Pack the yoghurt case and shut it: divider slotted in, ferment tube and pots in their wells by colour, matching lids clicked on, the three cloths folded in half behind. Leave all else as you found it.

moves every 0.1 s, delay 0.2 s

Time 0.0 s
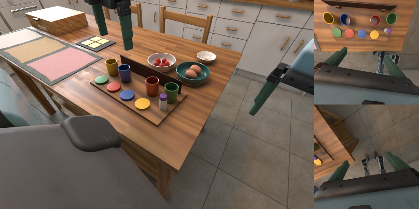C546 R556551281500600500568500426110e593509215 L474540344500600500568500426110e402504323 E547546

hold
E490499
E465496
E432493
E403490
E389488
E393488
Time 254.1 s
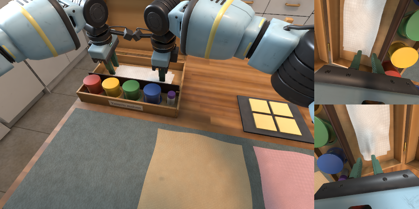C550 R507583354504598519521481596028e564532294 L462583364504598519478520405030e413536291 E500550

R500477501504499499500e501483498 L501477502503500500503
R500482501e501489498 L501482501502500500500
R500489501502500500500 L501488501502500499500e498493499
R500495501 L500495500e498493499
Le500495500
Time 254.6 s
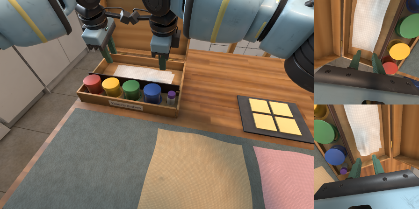C550 R507572354505597525520475595032e565525294 L463572364505597525478525406033e412532291 E500550

hold
hold
hold
hold
hold
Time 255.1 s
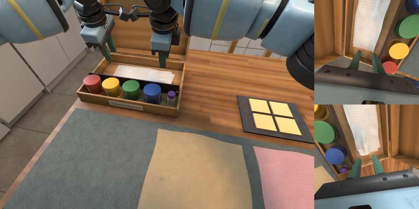C550 R507571355505597525520474594032e565525293 L463571364506597525478526406033e412530290 E500550

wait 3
B492500500
B478500500
B462499500
B451499500
B446499500
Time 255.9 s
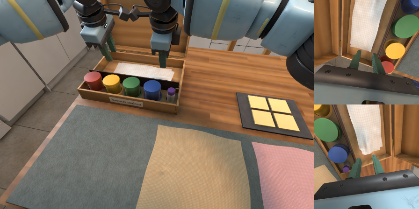C550 R507572354505597525520474595032e565525294 L463572364506597525478526406033e412530291 E500550

B448499500
L499501501 B456499500
B469499500
B486500500
hold
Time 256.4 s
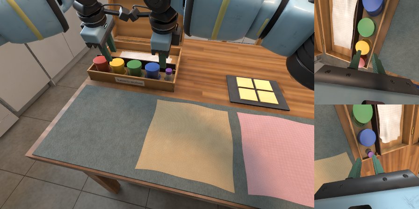C550 R507571355505596526520474594032e565525294 L463571365506596526478527406033e412531291 E500550

hold
hold
hold
hold
hold
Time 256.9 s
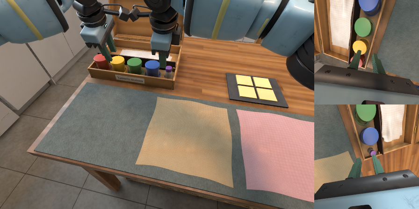C550 R507571355505597525520474594032e565525293 L462571364506597525478526406033e412530290 E500550

hold
hold
hold
hold
hold
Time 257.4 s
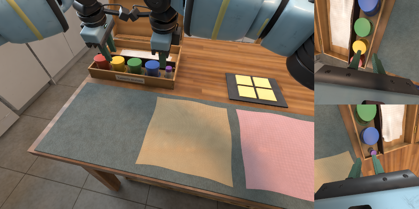C550 R507571355505597525520474594032e565525293 L462571364506597526478526406033e412530290 E500550

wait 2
R507501491499500500503 L507501491499500500503
R515502480497500501506 L514502481497500501505
R522502472496501501500 L521502472496501501500
R525503467496501501503 L525503467495501501503
R527504464495500501500 L526504465495500501500
R528504463494500501503e539500490 L527503464495500501504e504498501
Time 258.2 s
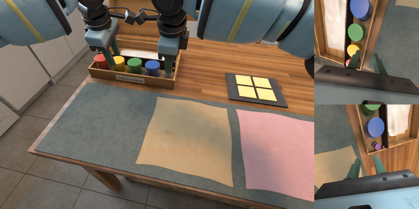C550 R514572345504598522521478595041e579526292 L469572355505598522477522405041e411531290 E500550

R527503463494500501500 L527503464495500501500e507497502
R527503463495501501503 L527503464494501501503e510498503
R527504463494501501500 L527504465494501501500
R527504464494500501504 L526503465495500502503
R527503464494500501500 L526503465495500501500
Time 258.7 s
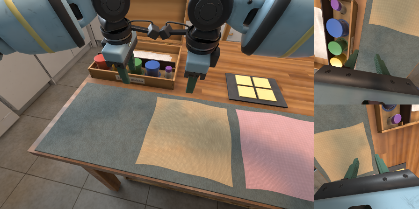C550 R529574325502599513522487597047e600527286 L484574336503599512477513404048e416530291 E500550

R527503463495501501503 L526503465495501501503
R528504463495501501500e531502479 L527504465495501501500
R526503465494500501500 L526503466495500501500
R520502473495500500500 L520502473496500501500
R513502482497500500500 L513501483497500501500
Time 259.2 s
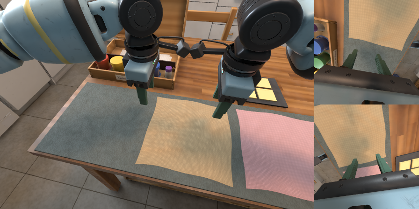C550 R544576305500600504523496597054e617529275 L498576316501600504476504403054e424531293 E500550

R506501492 L505501493498500500500
R502500498 L501501498
hold
L500500500
hold
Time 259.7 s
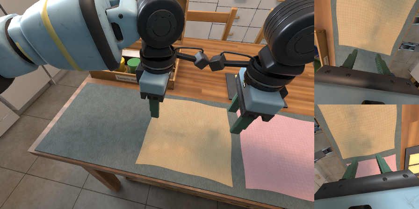C550 R549576299500600500523500597054e621530272 L503576310500600500476500403054e427532294 E500550

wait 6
R500507500 L501506500e500499500
R501514499 L501514500
R501521499 L501520500
R501524499 L501524500
R501526499 L501527500
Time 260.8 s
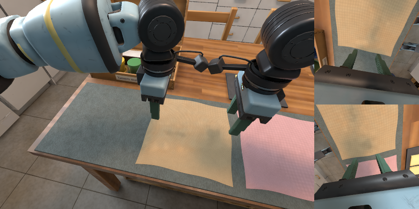C550 R549579299500600500523500597054e621531272 L503579310500600500476500403054e427532294 E500550

R501526500500501500500e500510500 L501527500
R500526500e500508500 L500526500
R500525500500500500500 L500525500
R500520500 L500519500
R500513500 L500513500
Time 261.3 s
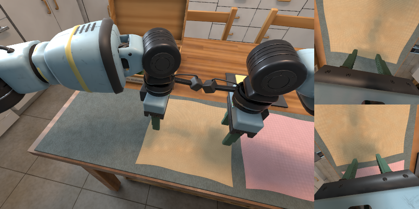C550 R549593298500600500524500597054e622537272 L504593310500600500476500403054e427540294 E500550

R500506500 L500505500
hold
hold
L500501500
R500501500 L500502500
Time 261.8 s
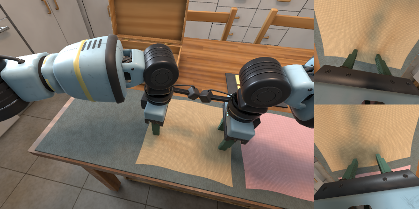C550 R549600298500600500523500597054e622541272 L504599310500600500476500403054e427543294 E500550

R500502500 L500503500
R500503500 L500503500
R500503500 L500503500
R500503500 L500504500
R500504500
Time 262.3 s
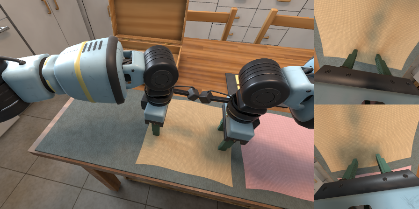C550 R549600299500600500523500597054e622541272 L504600310500600500476500403054e427544294 E500550

L500503500
R500503500500500500494 L500503500500501500494
hold
hold
hold
R500503500500500500492 L500503500499500500492
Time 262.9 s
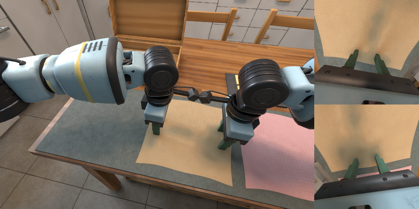C550 R549600298500600500523500597049e622541272 L504600310500600500475501403048e427544294 E500550

hold
R501503501500500500493 L500504500500500500493
hold
R500503500500500500493 L499503500499500500493
hold
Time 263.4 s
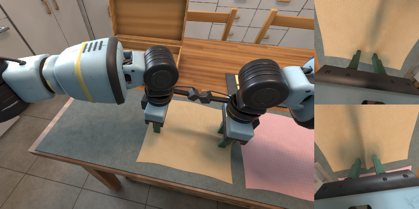C550 R549600298500600500523500597035e622541272 L504600310500600501475501403034e427544294 E500550

R500503501500500500492 L500503500500500501492
hold
R501503500500500500493 L500504499499500500493
hold
R501503500500500500492 L499503500500500500492
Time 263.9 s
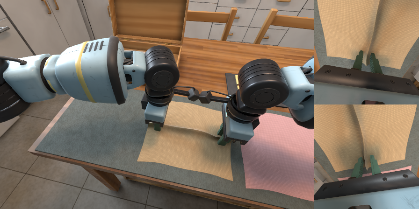C550 R549600298500600500523500597015e622541272 L504600310500600500475500403015e427544294 E500550

R501503501500500500492 L499503500500500500492
hold
L500503500499500500495
L500504500
hold
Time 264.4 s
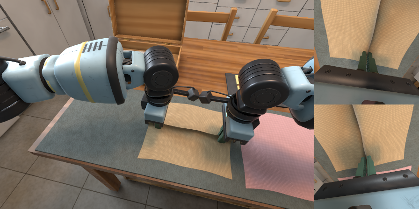C550 R549600298500600500523500597006e622541272 L504600310500600500475500403002e427544294 E500550

R500504500
L500503500
hold
R501503501
hold
hold
L500504500
hold
L500503500
hold
hold
R500504500
L500504500
R501503500
hold
L500503500
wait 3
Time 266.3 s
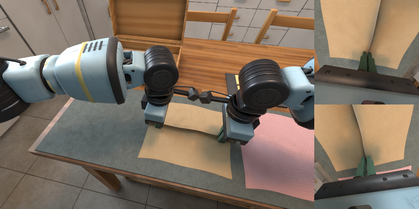C550 R549600299500600500523500597005e622541272 L504600310500600500475500403002e427544294 E500550

R500504501
hold
L500504500
R501503500
hold
L500503500
hold
hold
hold
hold
hold
R500504501 L500504500
hold
hold
R501503500 L500503500
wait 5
L500504500
R500504501
R500504501500500500495
L500503500
R501503500
R501503501
hold
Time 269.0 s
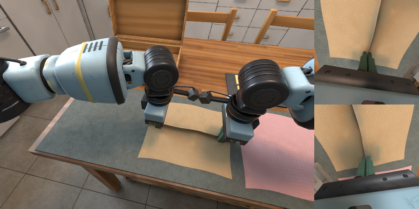C550 R549600298500600500523500597002e622542272 L504600310500600500475500403002e427544294 E500550

hold
L500504500
hold
hold
L500503500
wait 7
R501499501 L500498500
R501493501 L500493500
R500486500 L500486500
R499482500 L500481499
R499481500 L500480500
R500481500 L500481500
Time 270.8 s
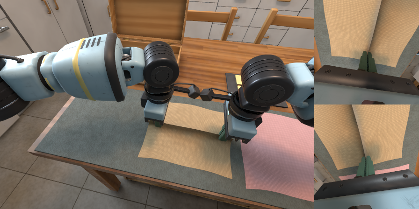C550 R549596298500600500523500597002e622539272 L504596310500600500475500403002e427542294 E500550

R500481500 L500481500
R500480500 L500481500
R500481500 L501481500
R500481500 L501481500
R500481500 L500481500
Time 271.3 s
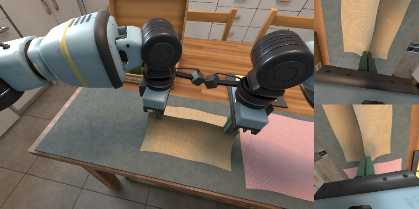C550 R549586298500600500523500597002e622535272 L504585310500600500475500403002e428537294 E500550

R500481500 L500481500
R500481500e498488500 L500481500e500487499
R500481500 L500481500
R500481500 L500481500
R500481500 L501481500
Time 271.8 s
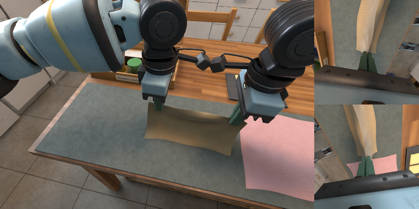C550 R549575298500600500523500597002e621529272 L504574310500600500475500403002e428530294 E500550

R499481500 L501481500
R500481500 L500481500
R500481500e500496500 L500481500e501481497
R500481500e497489500 L500481500e501476495
R499481500e496486500 L500480500e502482496
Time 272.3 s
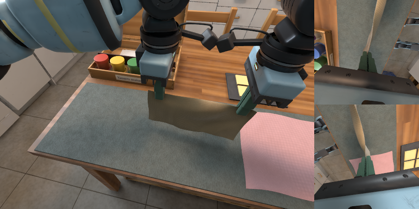C550 R549564298500600500523500597002e620525272 L504564310500600500475500403002e430523293 E500550

R499482500 L500482500e501488497
R500486500 L500486500
R500491500 L501491500
R500496500 L500496500
L500498500
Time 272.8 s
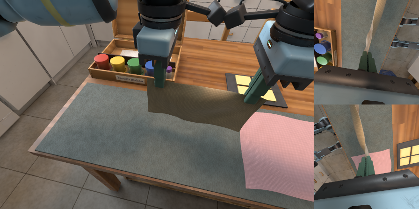C550 R549555299500600500523500597002e619520272 L504555310500600500475500403002e430517292 E500550

hold
L500500500
hold
hold
hold
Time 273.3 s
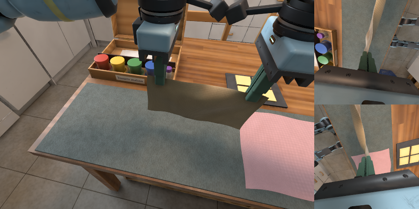C550 R549555299500600500523500597002e618520272 L504554310500600500475500403002e430517292 E500550

hold
hold
R495499508501500499500 L495500507502500500500
R490498516502500499500 L490499515503500499500
R485498523504500499500 L485498523504500498500
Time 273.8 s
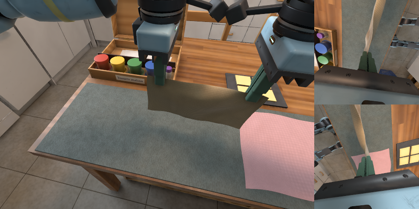C550 R548555300500600501523499597002e617520273 L503554311500600501475501403002e430517292 E500550

R483498527506500499500 L482497527505500499500
R482497529506500499500 L482497528506499499500
R482497530506499499500 L482497529506499499500
R482497530506499499500e478493511 L481497529506500499500e488498497
R482497529506500499500 L481497529506500499500e489497497
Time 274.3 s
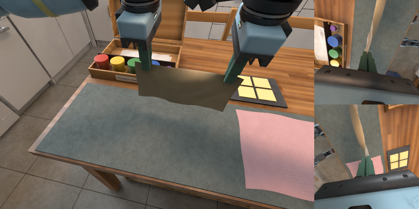C550 R539553314503600509523490597002e606518280 L494553325502599510476510403002e423518291 E500550

R481496528506500499500 L481496528506499498500
R482497529506500499500 L482497528506499498500
R482498530506500499500 L482498529506500499500
R482497530507500499500 L482497529506500499500
R481496529507499498500 L481496529507500499500
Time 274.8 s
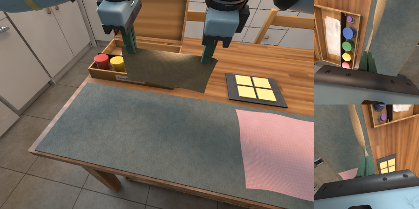C550 R529552330505598519522480595002e594516286 L484551341505598520477521405002e418518290 E500550

R481496529506499498500 L481496528507500499500
R481497529506500499500 L481496528506499498500
R482498529506500499500 L481497529506499498500e496498499
R482497529506500499500e473496503 L482497529506500499500
R482496530506500499500e471496502 L482496528506500499500
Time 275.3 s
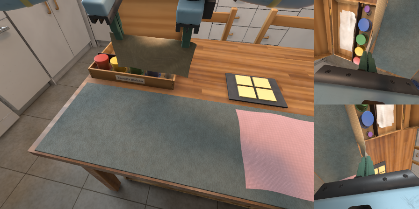C550 R519550346508595530521469593002e579515290 L474550357507595531478532408002e415519289 E500550

R482496530507499499500e469498503 L481496528506499499500
R482497528506499499500 L482497528506499499500
R486497522505500499500 L486497522505500499500
R491498514504500499500 L491498513504500499500
L496499506
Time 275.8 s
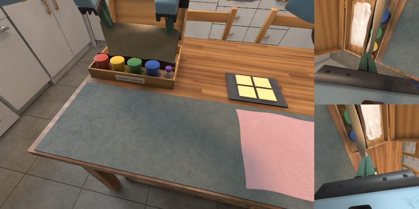C550 R510548361509592539520460590002e562514291 L465548371509591540479541411002e416519289 E500550

R499499502
hold
R500500500
hold
B506500500
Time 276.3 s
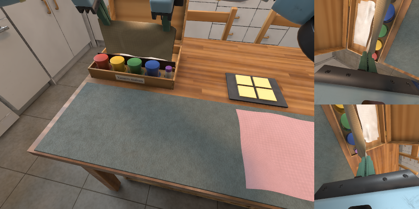C550 R509548363510591541519458589002e560514291 L463547373509590542480543412002e415519289 E500550

B519500500
B534500500
B547499501
B553499501
B553499501
